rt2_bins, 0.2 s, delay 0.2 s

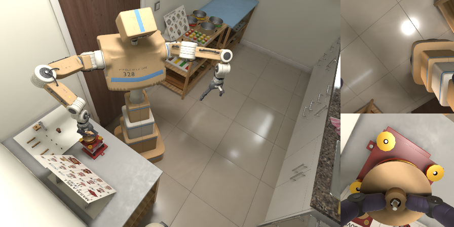R 321 -392 181, 0 0 -100, 42 91 0, 18, tips 0 -19 130, 0 16 130. L 385 414 403, 0 0 -100, 0 -100 0, 126, tips 0 75 146, 0 -74 147. Base. Camera 1053 -222 1305, -54 29 -79, 34 93 10

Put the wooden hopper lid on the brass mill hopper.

0 128 128 124 128 128 128 248 128 128 128 128 128 128 128 128 128 128 128 128 0 128 128 128 128 128 128 128 128 128
